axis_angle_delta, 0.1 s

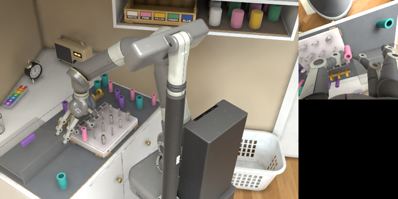R 469 160 969, 1 7 -100, 9 99 7, 19, tips 0 -23 175, 30 103 172, 0 19 177, -30 106 170. Base. Camera -505 680 1986, 57 -53 -62, -68 -74 1

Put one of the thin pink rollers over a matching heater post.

position: 1.2 -4.0 1.5; rotation: -0.68 0.69 -0.24 0.5; gripper: 0.4; thumb: 0.0 0.9 -0.3; index: 0.0 -0.6 0.2; middle: 0.0 -1.4 -0.6; ring: 0.0 -0.5 0.3
base: 0.0 0.0 0.0
